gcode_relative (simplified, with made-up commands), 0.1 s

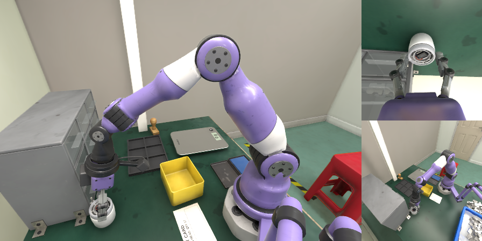R 338 183 56, 13 18 -97, -81 59 0, 53. Camera 43 320 434, 41 -78 -48, -88 -47 0

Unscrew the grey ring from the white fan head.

G91 G1 X-0.3 Y-0.8 Z0.1 A0.0 B0.0 C5.0 S40.6
